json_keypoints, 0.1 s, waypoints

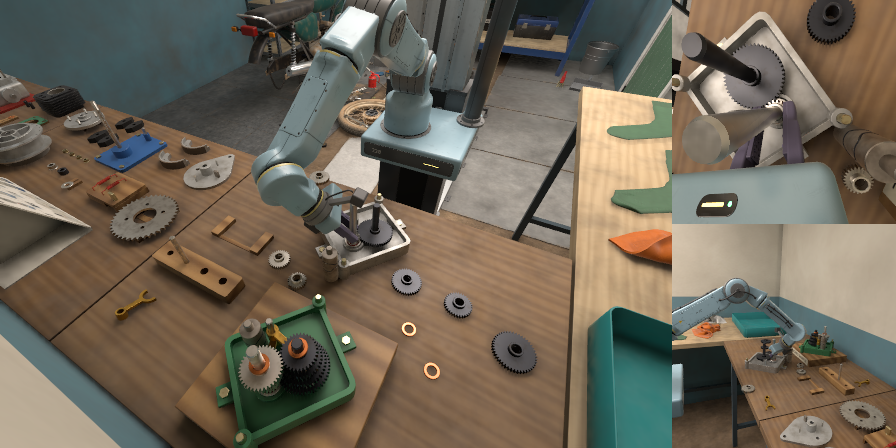R 625 83 59, -29 58 -76, 90 43 -1, 21. Base. Camera 1006 273 538, -60 -35 -72, -48 88 -3
{"arm": {"points": [659.5, 13.6, 150.6, 606.6, 74.4, 59.3, 643.8, 92.3, 59.0]}, "base": [0.0, 0.0, 0.000]}

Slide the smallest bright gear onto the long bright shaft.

{"arm": {"points": [660.4, 14.1, 143.6, 616.2, 78.9, 52.2, 634.1, 87.8, 52.1]}, "base": [0.2, 0.0, 0.000]}
